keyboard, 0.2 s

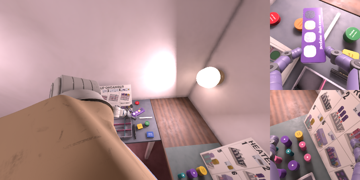R 435 501 -64, 29 64 71, 93 0 -37, 126, tips 0 -74 146, 0 74 147. L -6 681 437, 54 74 39, 59 0 -81, 38, tips 0 24 145, 0 -30 146. Base. Head 57 42. Camera 763, 0 67 74, 100 0 0

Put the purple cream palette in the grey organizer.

L> a47 s9 e7 x15
